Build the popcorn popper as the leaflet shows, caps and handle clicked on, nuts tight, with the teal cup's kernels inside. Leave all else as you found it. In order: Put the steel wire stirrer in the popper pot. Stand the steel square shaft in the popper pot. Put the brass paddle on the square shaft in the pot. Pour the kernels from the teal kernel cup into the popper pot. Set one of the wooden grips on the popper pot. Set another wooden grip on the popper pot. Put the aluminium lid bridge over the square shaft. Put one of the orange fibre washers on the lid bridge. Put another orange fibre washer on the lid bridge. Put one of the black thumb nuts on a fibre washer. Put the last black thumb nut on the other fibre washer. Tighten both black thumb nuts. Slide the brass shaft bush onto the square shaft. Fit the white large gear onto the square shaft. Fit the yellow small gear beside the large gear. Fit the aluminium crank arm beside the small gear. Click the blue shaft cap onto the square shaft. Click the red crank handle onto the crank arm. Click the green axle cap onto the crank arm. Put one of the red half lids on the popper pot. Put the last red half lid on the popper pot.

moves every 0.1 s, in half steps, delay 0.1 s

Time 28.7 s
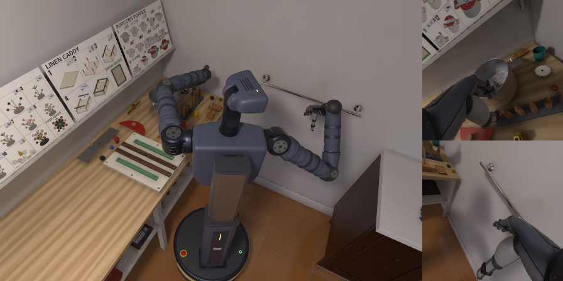C548 R655745510500600500495500600096t515488623i521606624m504606625r487607622l472604602e661754431 L483770588497600508596506474032t515477624i524430625m506430625r490460566l479461560e458709516

Lt500521502i496477502m499519479
Lt500529499i494472499m500525460
Lt500526497i494478496m501516459
Li495488496m501504477
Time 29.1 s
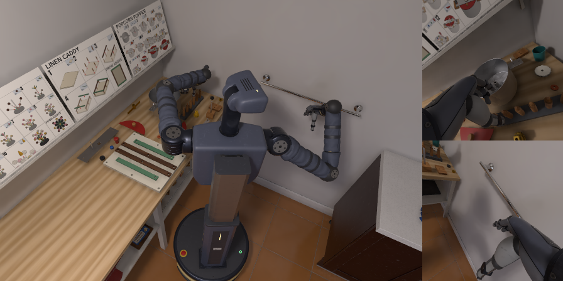C548 R655745510500600500495500600096t515488623i521606624m504606625r487607622l472604602e661754431 L483770588497600508596505474053t515497626i520406627m505451601r490460566l479461560e458709516

Lm501502492
Lm500500496
hold
L506498499500502500500t500492501i500508500
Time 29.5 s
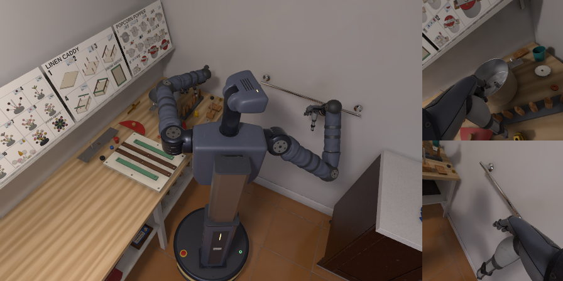C548 R655745510500600500495500600096t515488623i521606624m504606625r487607622l472604602e661754431 L483770588497600508596505474070t515512623i515398625m506457576r490460566l479461560e458709516

L517494496503502499500t500489501i500512500m500500499
L535488493503502499500t500485501i500512500
L550486491504504500500t500488500i500512500
L567486487506504499500t500488500i500513500
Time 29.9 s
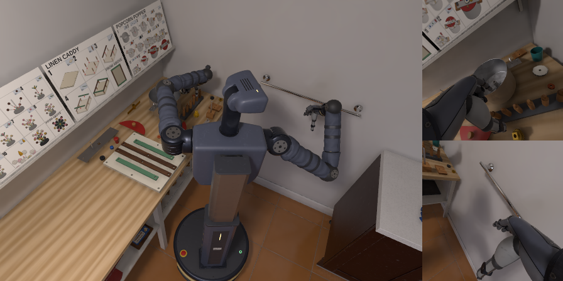C548 R655745510500600500495500600096t515488623i521606624m504606625r487607622l472604602e661754431 L488768587497599510596506472050t515498625i515411625m506456574r490460566l479461560e461708516

L580484484506506499500t500487500i500512500e541488506
L588486484507506500500t500488500i500512500
L586494483507506500500t500490500i500512500
L580506484506506499500t500491500i500505500
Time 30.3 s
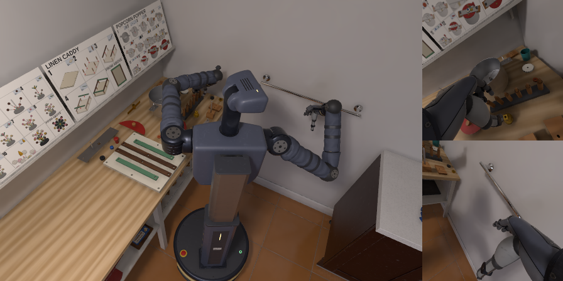C548 R655745510500600500495500600096t515488623i521606624m504606625r487607622l472604602e661754431 L503765584498599514595507469029t515485625i515425625m506456574r490460566l479461560e468707517

L569510486506506499500t500495500i500502500
L556514490506504499500t501496499i501507499m500500499r500500499l500500499
L543518491504504498500t500498500i500503500m500501500r500499500l500499500e532504501
L529518495t500495499i500504499m500501500e523504500
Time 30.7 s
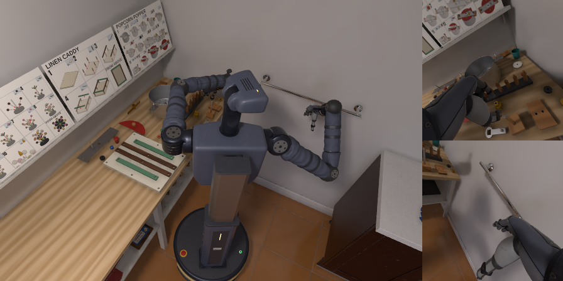C548 R655745510500600500495500600096t515488623i521606624m504606625r487607622l472604602e661754431 L518767581499598519594507466017t515476624i516432625m506456574r490460566l479461559e477709518

L517514496503500499500t501485497i501512497m500500498r500500498l500500498
L507510497t500499500i500501500m500499500r500501500l500501500
L501506498i499495501r500500501
hold
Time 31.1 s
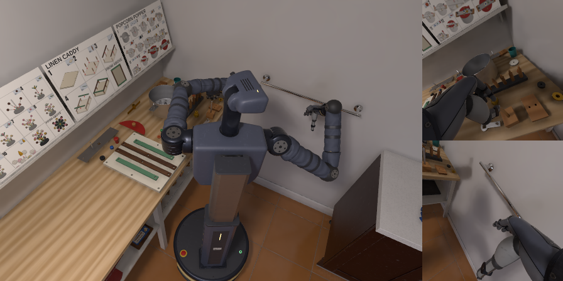C548 R655745510500600500495500600096t515488623i521606624m504606625r487607622l472604602e661754431 L523771580500598520594507465006t516469623i516440624m506456573r490460565l478461559e481710518

Li499496501
hold
L499506502
L497518501e497520501
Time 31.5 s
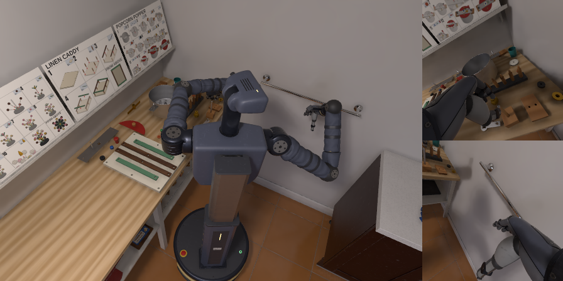C548 R655745510500600500495500600096t515488623i521606624m504606625r487607622l472604602e661754431 L522771580500598520594507465014t515473624i515434626m506456574r490460566l478461559e481711518

L498534499498502499500e497534501
L498548499e500538500
L498554499e503544499
L500556500e507550497
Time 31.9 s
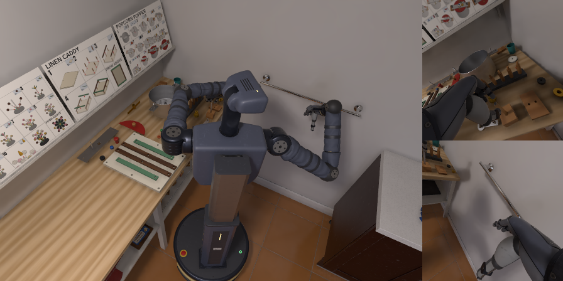C548 R655745510500600500495500600096t515488623i521606624m504606625r487607622l472604602e661754431 L522780580500598519593507465014t515473624i515434626m506456574r490460566l478461559e481719518

L500554500e501552494
L500544500e501546494
L498536499t500496500i500504500e501540494
L498522499e505530496
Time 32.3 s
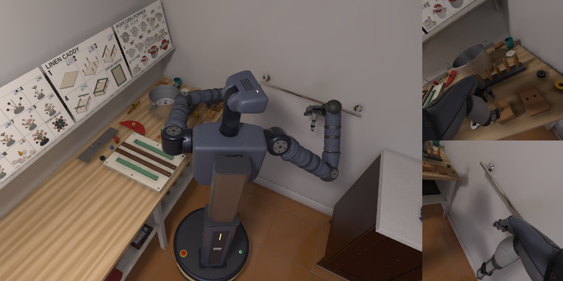C548 R655745510500600500495500600096t515488623i521606624m504606625r487607622l472604602e661754431 L522790580500598519593507465012t515473624i515434626m506456574r490460566l478461559e481729517

L498514499t500499500i500503499
Lt500494499i501507498m500500499r500500499l501499499
L500500500t500499500i500503500m500501500l501499500
Lt500495499i501506499m500500499r500500498l500499499
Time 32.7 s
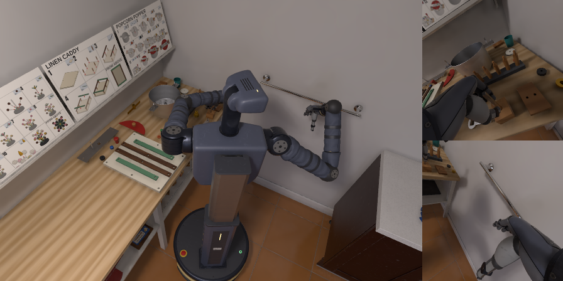C548 R655745510500600500495500600096t515488623i521606624m504606625r487607622l472604602e661754431 L522792580500598520593507465005t515468624i516440624m506456574r490460566l479461559e481731516

Lt500498501i500502501m500500501r500500501l500500501
Li500503501r500500501
Lt500498501i500502501
Lt500495500i501505500
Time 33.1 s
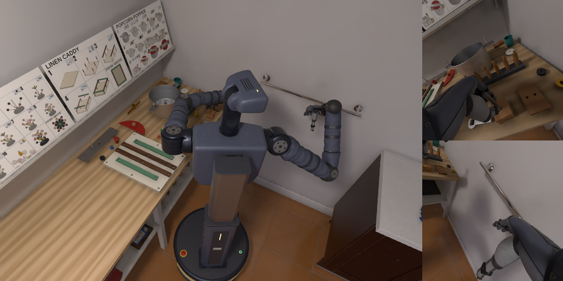C548 R655745510500600500495500600096t515488623i521606624m504606625r487607622l472604602e661754431 L522792580500598520593507465001t515466625i516444626m506456574r490460566l479461560e481731516

Lt500494500i501506500
Lt500495498i501506498
Lt501490496i502512495m500500497r500500497l500500498
Lt502483493i503515493
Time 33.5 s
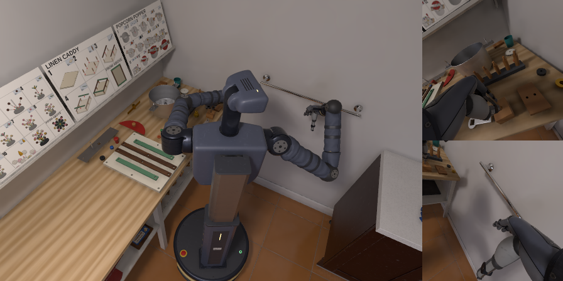C548 R655745510500600500495500600096t515488623i521606624m504606625r487607622l472604602e661754431 L522792580500598520593507465000t515466625i517448626m506456574r490460566l479461559e481731516

Lt502480493i502512494m500500497r500500497l501500497
Lm500500497r500500497
Lt503483494m500500497r500500497l501499497
Lt504485495i503515494m500500497r500500497
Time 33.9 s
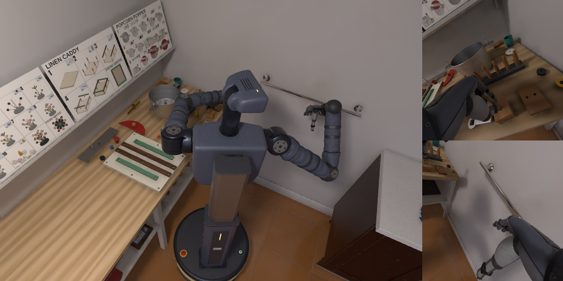C548 R655745510500600500495500600096t515488623i521606624m504606625r487607622l472604602e661754431 L522792580500598520593507465000t514463624i516446626m506456570r490460562l479461556e481731516

hold
Lm500500497r500499497l500500498
L500498500
L500484500m500500497r500499497l500500498
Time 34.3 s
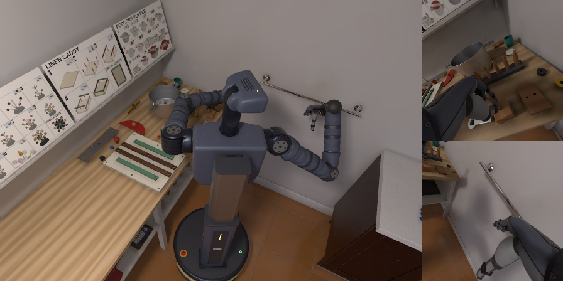C548 R655745510500600500495500600096t515488623i521606624m504606625r487607622l472604602e661754431 L522792580500598520593507465000t515463624i519446626m506456566r490459558l479460553e481731516

L500466500
L498446499i501516493m500499498r499499498l500499499
L493432500500498500500
L476422504500496500500
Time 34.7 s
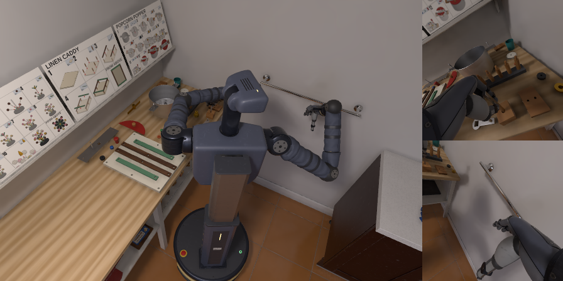C548 R655745510500600500495500600096t515488623i521606624m504606625r487607622l472604602e661754431 L522782580500598520593507465000t515463624i520446626m506455563r490458556l478459552e479726517

L453420508500492500500t504485495r500499500l500499499e464456506
L427432511500488500500e451460503
L411446515500486500500e440468498
L402460517500486500500t505485495m500500499e439474495
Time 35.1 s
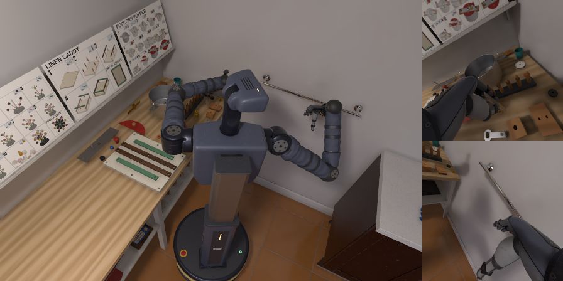C548 R655746510500600500495500600096t515488623i521606624m504606625r487607622l472604602e661754431 L508767583499598520596507472000t515463624i520446626m506455563r490457556l478458551e469718517

L400464518500486500500
L399462520500484500500
L398468517499484502500
L398466517499484502500
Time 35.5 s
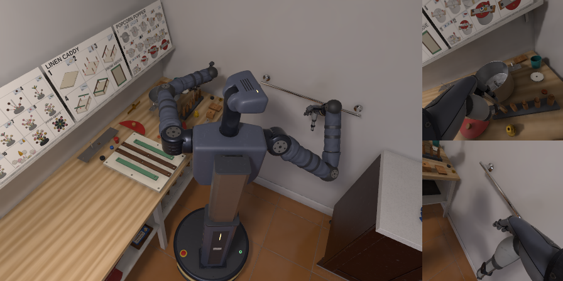C548 R655745510500600500495500600096t515488623i521606624m504606625r487607622l472604602e661754432 L489760586497598520598506482000t516463624i520446626m506455562r490457556l478458551e459715516

L397472519500484500500t505485494e460482489
L397484519502484501500e462484489
L397500519502484501500
L400518518502484501500
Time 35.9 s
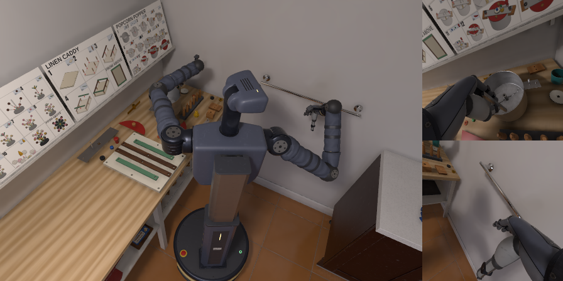C548 R655745510500600500495500600096t515488623i521606624m504606625r487607622l472604602e661754431 L467756590494598519600507494000t517463624i520446626m506455562r490457556l478458551e450711513

L408534516500486500500
L424544512500488500500
L440548510502490501500
L461546506502494501500t505485495i499516493
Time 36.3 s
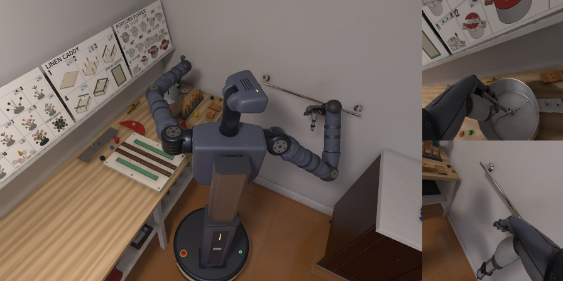C548 R655745510500600500495500600096t515488623i521606624m504606625r487607622l472604602e661754431 L448763594493598518600507504000t517463624i520446626m506455562r490457556l478458551e446715512

L477542502
L490530501500498500500
L496520502t501484495i502513495
L502510501
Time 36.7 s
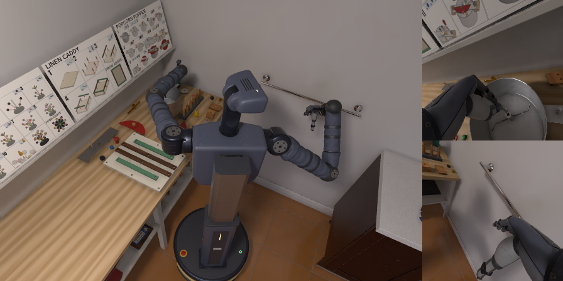C548 R655745510500600500495500600096t515488623i521606624m504606625r487607622l472604602e661754431 L444772595492598518600507506000t521463624i516446625m506455562r490457556l478458551e446720511

hold
Lt499486495i503515494
L498498499
L498500499499500502500
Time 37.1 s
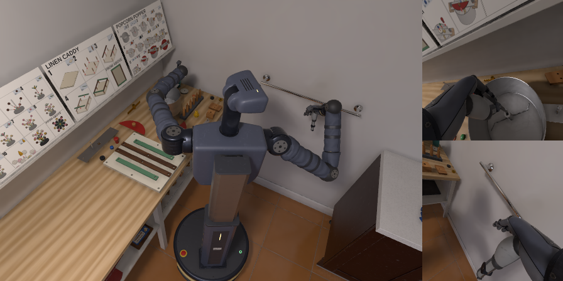C548 R655745510500600500495500600096t515488623i521606624m504606625r487607622l472604602e661754431 L444772595492598518600507506000t520463624i517445626m506455562r490457556l478458551e446720511

L499508502493498503500
L502516501490494505500
L502528501490496505500t499486495i502516493
L502536501493498503500
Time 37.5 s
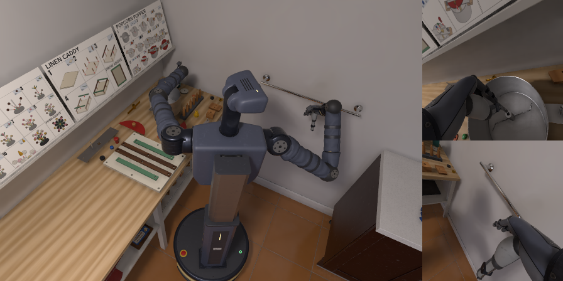C548 R655745510500600500495500600096t515488623i521606624m504606625r487607622l472604602e661754431 L444776595489599512599510508000t520463624i518446626m506455562r490457556l478458551e452722513

L500532500
L499522497e505504503
L498510499
hold
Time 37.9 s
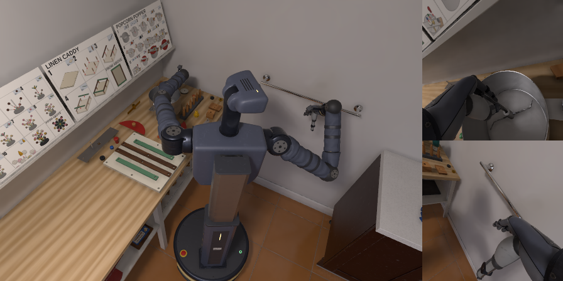C548 R655745510500600500495500600096t515488623i521606624m504606625r487607622l472604602e661754432 L443781595488599511599511508000t519463624i518446626m506455562r490457556l478458551e454724514

hold
Lt499485495
hold
L498498499
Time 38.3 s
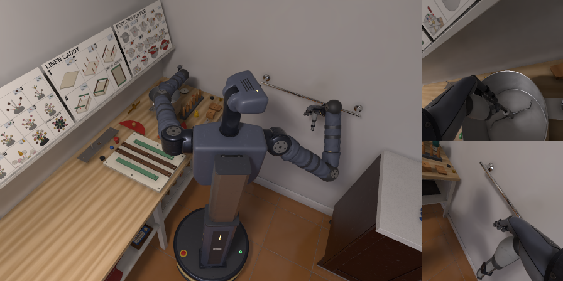C548 R655745510500600500495500600096t515488623i521606624m504606625r487607622l472604602e661754432 L444781595488599511599511508000t518463624i518446626m506455562r490457556l478458551e454724514

L498496499
L499494502500508500500
L500494500500516500500
L498496499500518500500
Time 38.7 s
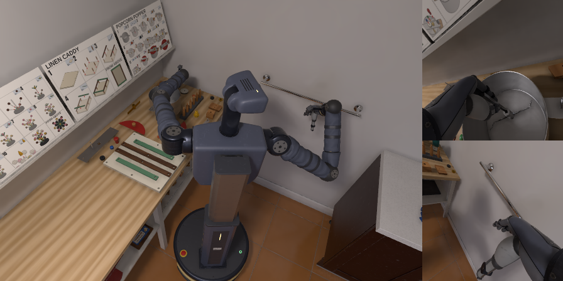C548 R655746510500600500495500600096t515488623i521606624m504606625r487607622l472604602e661754432 L444780595489599512599511503000t516463624i518446625m506455562r490457556l478458551e451723513

L498502499500516500500
L500506500500510500500
L500508500
Lt503485494
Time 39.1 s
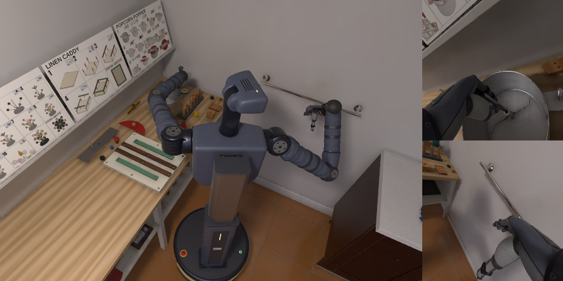C548 R655745510500600500495500600096t515488623i521606624m504606625r487607622l472604602e661754432 L443781595490599513599511495000t516463624i518446625m506455562r490457556l478458551e447723512

hold
hold
hold
L500498500
L500496500
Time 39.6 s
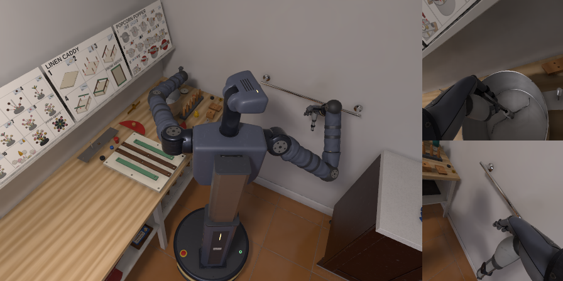C548 R655745510500600500495500600096t515488623i521606624m504606625r487607622l472604602e661754432 L443781595490599512599511495000t517463624i518446625m506455562r490457556l478458551e448723512

L500494500500494500500
L500492500500486500500
L502494501500476500500
L502498501502468501500
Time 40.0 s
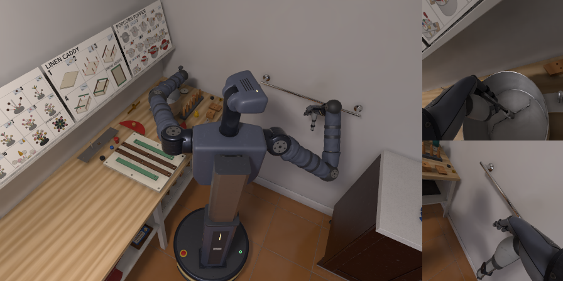C548 R655745510500600500495500600096t515488623i521606624m504606625r487607622l472604602e661754432 L443780595489599512599511502000t517463624i518446625m506455562r490457556l478458551e452723513

L503502499500472500500
L501504498500482500500
L498506499
L498506499
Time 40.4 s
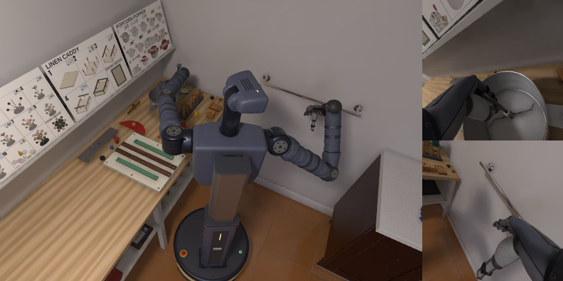C548 R655746510500600500495500600096t515488623i521606624m504606625r487607622l472604602e661754432 L444780595487599510598511519000t517463624i518446625m506455562r490457556l478458551e461725516

L498504499
hold
hold
hold
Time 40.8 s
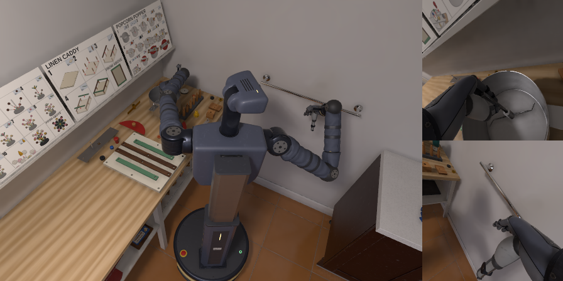C548 R655745510500600500495500600096t515488623i521606624m504606625r487607622l472604602e661754432 L444781594487599510598511519000t517463624i518446625m506455562r490457556l478458551e461725516

L498498499
L498496499
L499494502500506500500
L502492501500512500500
